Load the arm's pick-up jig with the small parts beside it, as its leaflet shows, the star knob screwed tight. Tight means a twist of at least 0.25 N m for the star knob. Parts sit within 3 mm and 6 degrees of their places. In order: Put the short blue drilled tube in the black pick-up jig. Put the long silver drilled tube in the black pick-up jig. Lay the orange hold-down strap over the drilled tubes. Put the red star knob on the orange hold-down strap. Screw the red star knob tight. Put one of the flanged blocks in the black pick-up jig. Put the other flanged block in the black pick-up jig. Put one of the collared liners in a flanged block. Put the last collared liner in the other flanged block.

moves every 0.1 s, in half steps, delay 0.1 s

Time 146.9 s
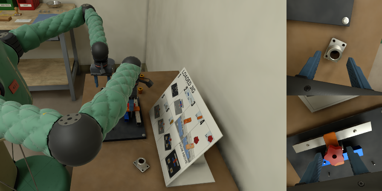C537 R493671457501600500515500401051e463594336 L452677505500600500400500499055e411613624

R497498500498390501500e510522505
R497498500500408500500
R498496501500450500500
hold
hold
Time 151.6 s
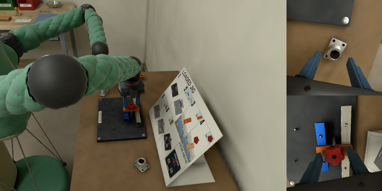C537 R493671457500600500592500540051e456565347 L452677505500600500400500499055e411613624

R499498498500384500500e521544487
R499498498500382500500
R497496500500384500500e518540493
R497498500500384500500
R498496501500386500500e516538494
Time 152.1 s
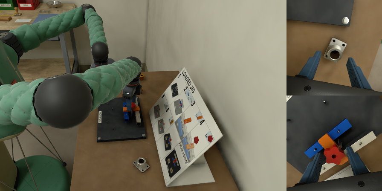C537 R493671457500600500510500599051e459574342 L452677505500600500400500499055e411613624

R497498500500388500500
R497498500500388500500e514534498
R497500500500386500500
R498496501500388500500e513530500
R497496500500388500500
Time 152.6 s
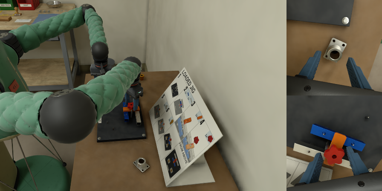C537 R493671457500600500420500560051e461582339 L452677505500600500400500499055e411613624

R497496500500390500500e513528500
R498498501500390500500
R498498501500386500500e513528502
R497498500500388500500
R497498500500388500500e510526502
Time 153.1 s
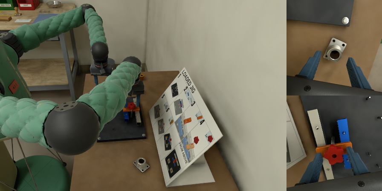C537 R493671457500600500404500473051e462587338 L452677505500600500400500499055e411613624

R497498500500388500500
R497498500500388500500e510524502
R498496501500390500500
R498496501498390501500e512522508
R498498501498390501500
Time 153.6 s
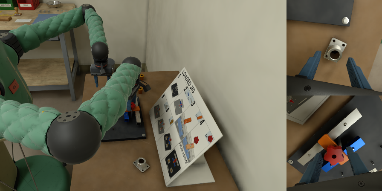C537 R493671457500600500474500404051e463592336 L452677505500600500400500499055e411613624

R498498501500388500500e510522505
R497498500500388500500
R497496500500390500500e508520503
R497498500500406500500
R498496501500448500500
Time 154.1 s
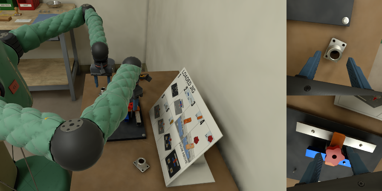C537 R493671457500600500568500427051e464597335 L452677505500600500400500499055e411613624

R497498500500484500500
hold
hold
R498496501499500498460
R498496501499500498460
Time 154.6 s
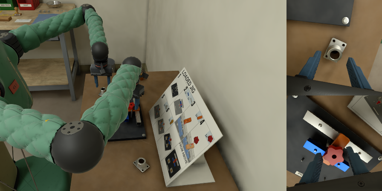C537 R493671457500600500583500445051e464598335 L452677505500600500400500499055e411613624

R497498500500500500460
R497498500500500500460
R499498498
hold
R499498498500518500500
R499498498500560500500e504496507
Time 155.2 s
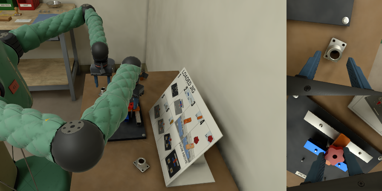C537 R493671457500600500583500444038e464598335 L452677505500600500400500499055e411613624

R499498498500594500500e502488509
R499498498500610500500
R499498498500614500500e502488509
R499498498502614499500
R497498500502614499500e501486510
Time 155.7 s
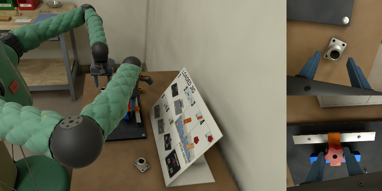C537 R493671457500600499520500402038e464595336 L452677505500600500400500499055e411613624

R496498498500612500500
R496498498500612500500e502484511
R496498498500614500500
R496498498500612500500e502484511
R496498501502614499500
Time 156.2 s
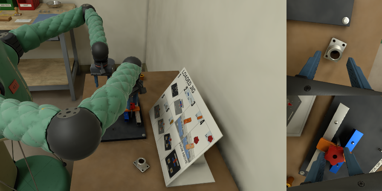C537 R494671457500600500427500431038e463590337 L452677505500600500400500499055e411613624

R496498501502614499500e500484513
R496498501502612499500
R496498501500612500500e500480516
R496498501499612498500
R497498503499614498500e503478521
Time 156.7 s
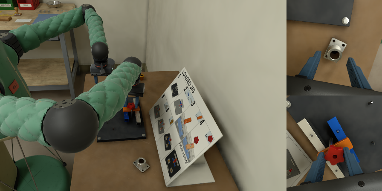C537 R493671457500600500407500536038e461583339 L452677505500600500400500499055e411613624

R497498503499612498500
R497498503500612497500e500476518
R497498503500614497500
R497498503499616498500e500472524
R498498504500614500500
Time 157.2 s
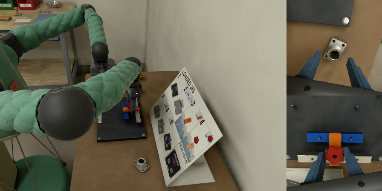C537 R493671456500600500483500599038e459576342 L452677505500600500400500499055e411613624

R498498504500616500500e499470527
R500498503500616500500
R500498503499618498500
R500498503499618498500e496466532
R500498503500604500513
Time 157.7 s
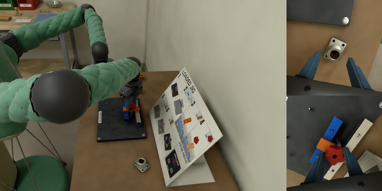C537 R493671457500600500578500563038e456566346 L452677505500600500400500499055e411613624

R501498502500562500500
hold
R500498500
R497498500499486498500
R496496498499442498500
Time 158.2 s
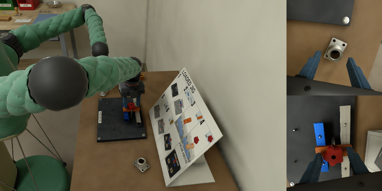C537 R494672457500600500595500530051e456564348 L452677505500600500400500499055e411613624

R496496498500402500500e519538492
R497496500500386500500
R498498501500384500500
R497498500500384500500e518542493
R499498498500382500500
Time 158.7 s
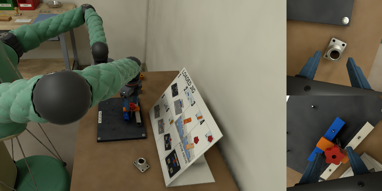C537 R493671457500600500546500589051e458571344 L452677505500600500400500499055e411613624

R497496500500386500500e516536497
R497498500500388500500
R498498501500388500500e516534500
R498498501500388500500
R498498501500388500500e513530500
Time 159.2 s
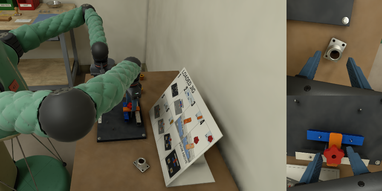C537 R493671457500600500437500577051e461581340 L452677505500600500400500499055e411613624

R497498500500390500500
R497496500500390500500e511528498
R497498500500388500500
R497498500500390500500e513528502
R497498500500390500500
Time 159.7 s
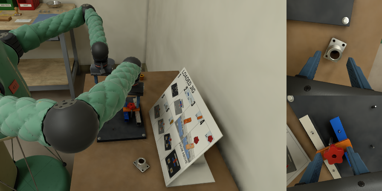C537 R493671457500600500401500487051e462587338 L452677505500600500400500499055e411613624

R498496501500386500500e511526504
R498498501500390500500
R497498500500390500500e510524502
R497496500500388500500
R497496500499388498500e511522507
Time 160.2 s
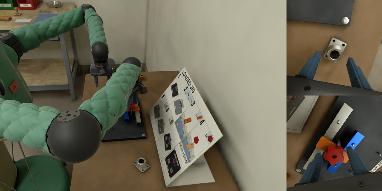C537 R493671457500600500461500408051e463593336 L452677505500600500400500499055e411613624

R498498501499390498500
R498498501500390500500e509520508
R498498501498390501500
R497496500498388501500e510520505
R497498500500400500500
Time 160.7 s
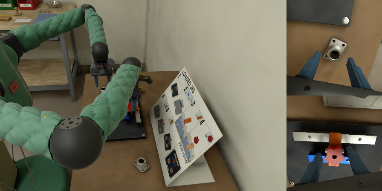C537 R493671457500600500558500418051e464597336 L452677505500600500400500499055e411613624

R497498500500440500500
hold
hold
R498496501500500500460
R498496501500500500460
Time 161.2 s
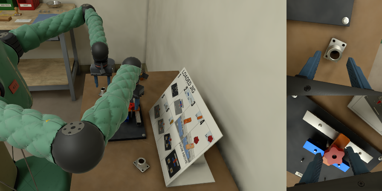C537 R493672457500600500583500445051e465599335 L452677505500600500400500499055e411613624

R497496500500500500460
R497498500500500500460
R496498501500500500490
R496498501500528500490e504496507
R496498501500572500490
